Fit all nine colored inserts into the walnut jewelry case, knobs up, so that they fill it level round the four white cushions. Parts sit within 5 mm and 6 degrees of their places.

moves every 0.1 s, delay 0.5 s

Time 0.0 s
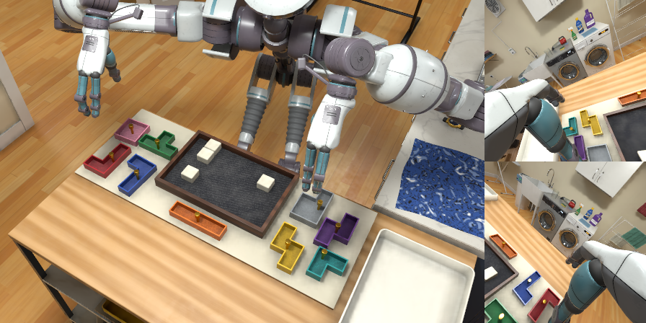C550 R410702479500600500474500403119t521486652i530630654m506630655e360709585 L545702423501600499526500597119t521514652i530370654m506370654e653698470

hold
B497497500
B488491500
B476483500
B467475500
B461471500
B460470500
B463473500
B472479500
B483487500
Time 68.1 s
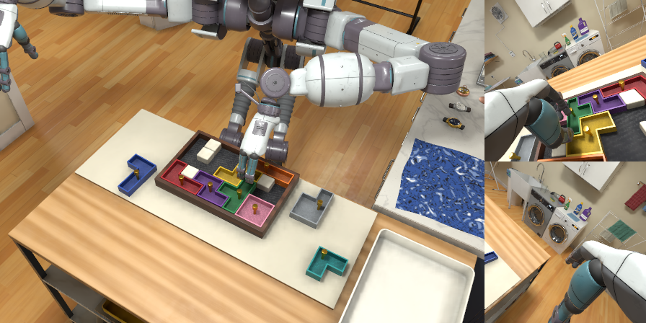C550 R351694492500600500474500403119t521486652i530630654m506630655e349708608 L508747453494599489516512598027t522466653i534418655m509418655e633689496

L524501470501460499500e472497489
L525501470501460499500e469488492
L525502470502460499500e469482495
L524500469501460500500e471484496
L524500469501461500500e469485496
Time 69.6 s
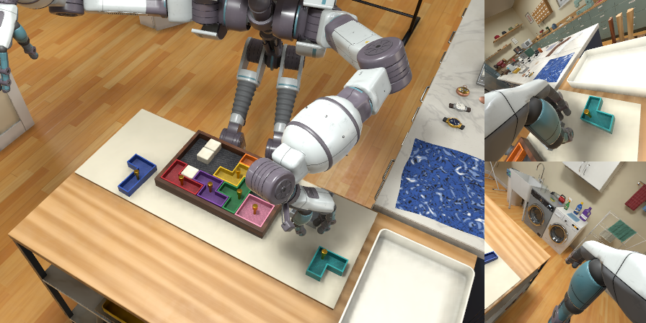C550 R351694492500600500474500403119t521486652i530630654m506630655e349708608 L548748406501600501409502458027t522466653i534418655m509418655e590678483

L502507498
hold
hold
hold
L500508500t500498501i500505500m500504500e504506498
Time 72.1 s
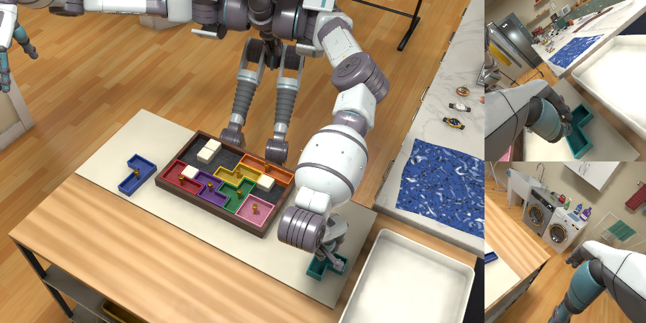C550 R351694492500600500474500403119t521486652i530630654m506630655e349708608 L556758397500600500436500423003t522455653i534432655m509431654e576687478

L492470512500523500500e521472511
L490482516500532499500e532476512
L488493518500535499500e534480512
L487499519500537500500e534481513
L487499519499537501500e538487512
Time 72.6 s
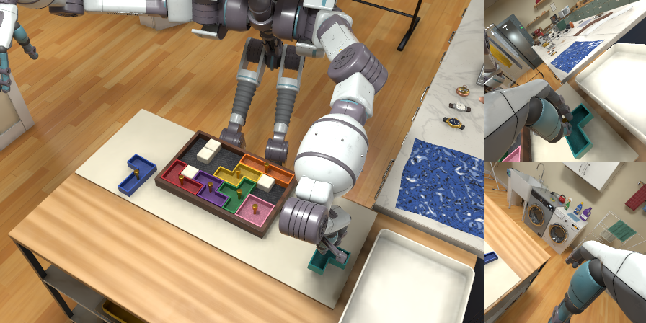C550 R351694492500600500474500403119t521486652i530630654m506630655e349708608 L555748397500600500434500425003t522455653i534432655m509431654e573681480

L487499519499537500500e537491512
L487500519500537500500e537498510
L487501519500537500500e540505509
L488500518499537501500e544513508
L488500518499537501500e542514509
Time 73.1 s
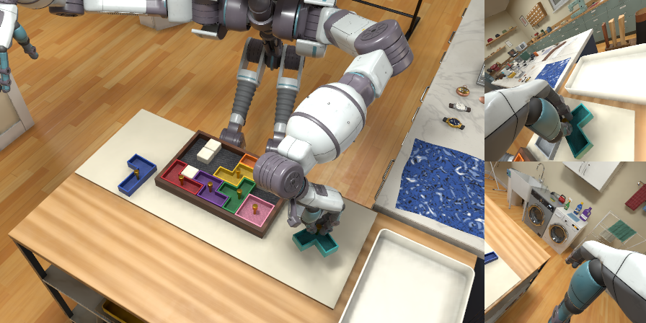C550 R351694492500600500474500403119t521486652i530630654m506630655e349708608 L549742406501600500403501477003t522455653i534432655m509431654e588668487

L488500519500536501500e542519509
L487500519500537502500e542526508
L488501519500537502500e542528509
L489501518500537502500e539529510
L489501518500537502500e537527512
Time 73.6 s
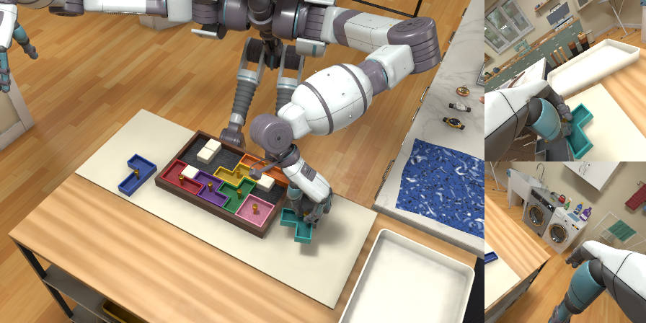C550 R351694492500600500474500403119t521486652i530630654m506630655e349708608 L542741416501600498410502544003t522455653i534432655m509431654e608669492

L489501518500537502500e534523514
L488500518500537502500e530517515
L488501518501537502500e528516515
L488501518501537502500e524514514
L488502517501536502500e520513512
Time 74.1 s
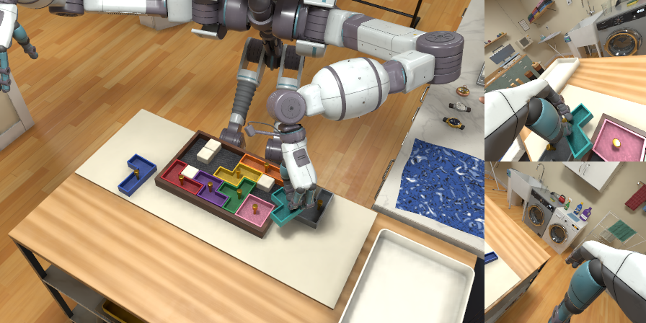C550 R351694492500600500474500403119t521486652i530630654m506630655e349708608 L535741426499600498459502591003t522455653i534432655m509431654e629680497

L489502516501533502500
L491506513502528502500
L492508510502522502500
L495511505502514502500
L498512502501507501500
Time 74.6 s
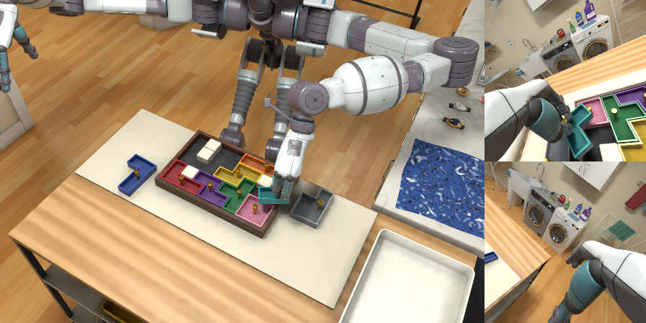C550 R351694492500600500474500403119t521486652i530630654m506630655e349708608 L528741436497600499526502596003t522455653i534432655m509431654e644689504

L500509500501502501500
L500503500
hold
hold
hold
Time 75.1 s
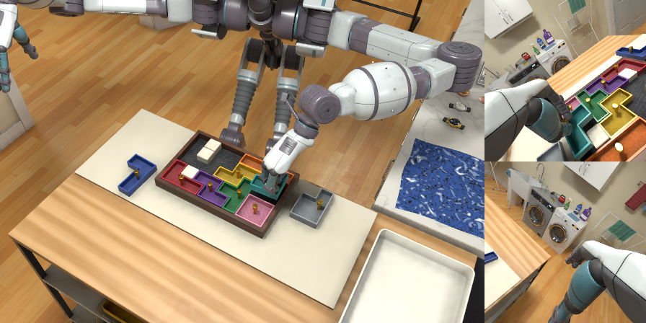C550 R351694492500600500474500403119t521486652i530630654m506630655e349708608 L524745441496600501563502578003t522455653i534432655m509431654e649695507

L500503500500502499500
L499505500499504497500
L499505500499504498500
L499504500
L500503500
L500503500
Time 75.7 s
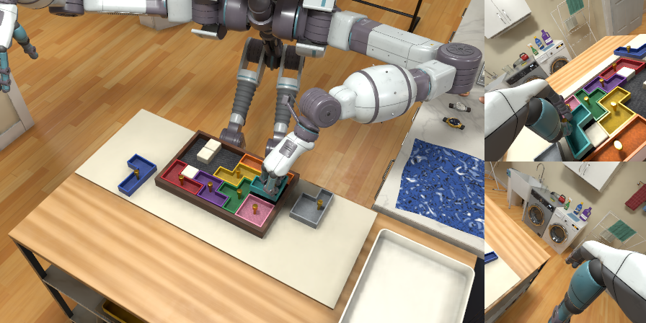C550 R351694492500600500474500403119t521486652i530630654m506630655e349708608 L524746441496600502564502577003t522455653i534432655m509431654e649697507

L500503500
L500503500e499498500
L500504500e499498500
L500505500
L500506500t499494498m500502499
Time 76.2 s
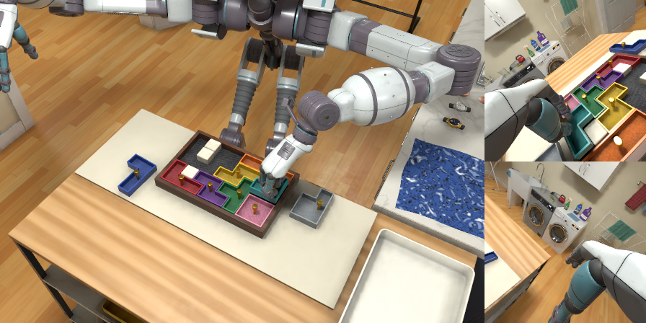C550 R351694492500600500474500403119t521486652i530630654m506630655e349708608 L524749441498600501567501574003t522455653i534432655m509431654e649697506

L500505500
L500505500500500499500
L500505500
L500506500
L500506500
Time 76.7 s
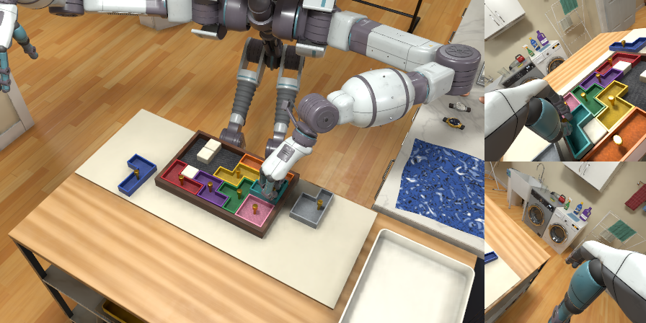C550 R351694492500600500474500403119t521486652i530630654m506630655e349708608 L524751441498600501567501574003t522455653i534432655m509431654e649697506

L500506500
L500505500
L500504501
hold
hold
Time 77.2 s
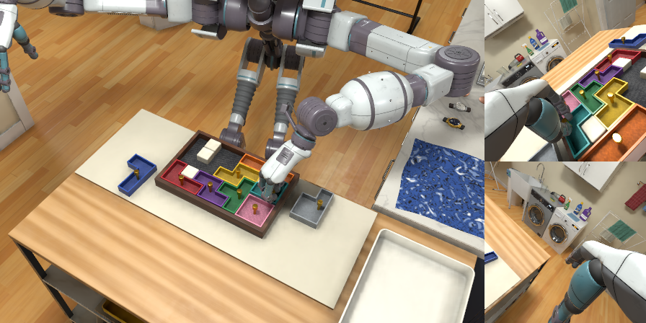C550 R351694492500600500474500403119t521486652i530630654m506630655e349708608 L524754441499600501567500574003t521455653i534432655m509431654e648698506

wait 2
Lt500496499i499503499m500502500
L500500499t500499500i500501500m500501500
L500499499t500501500i500499500m500499500
L500498500
L500496500t500501500i500499500m500499500
L500492500i500499500m500499500
L501487500500497500500t500503500i500497500m500496500
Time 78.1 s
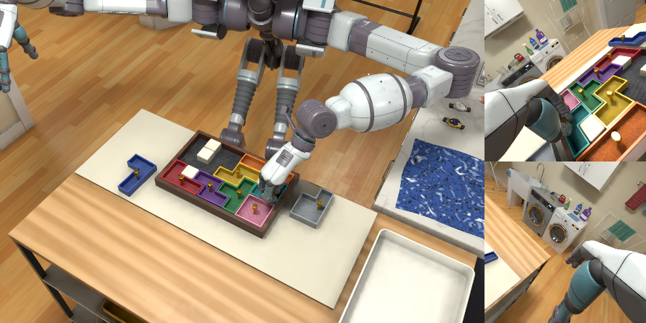C550 R351694492500600500474500403119t521486652i530630654m506630655e349708608 L524756441499600501567500574003t521455653i534432655m509431654e649699505

L502483500500492500500t500508500i500491500m500491500e500490502
L505485499500484500500t500509500i500489500m500490500e499488502
L508490498500476500500t500506500e497487501
L511495498500468499500
L513497498500464499500
